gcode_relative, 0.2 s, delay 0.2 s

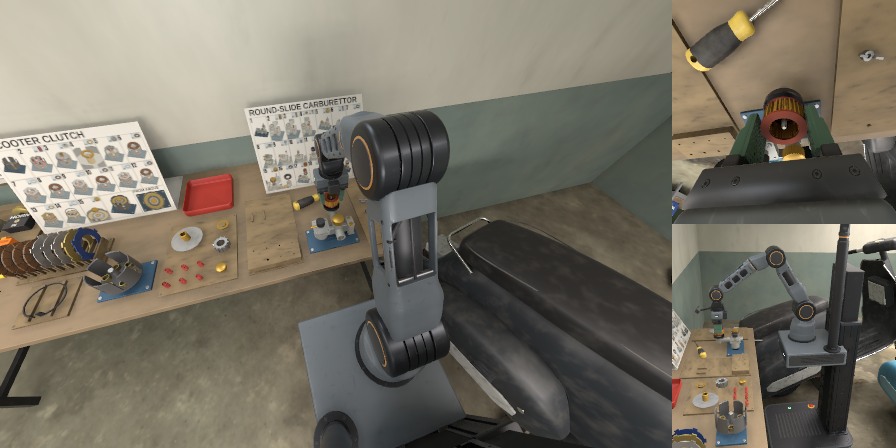R 509 10 103, 0 1 -100, -3 -100 -1, 50. Base. Head -17 54. Camera 10 145 650, 57 -17 -80, -29 -96 0

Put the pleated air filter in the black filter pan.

G91 G1 X0.0 Y0.1 Z-3.4 A-0.1 B-0.5 C0.0 S36.1
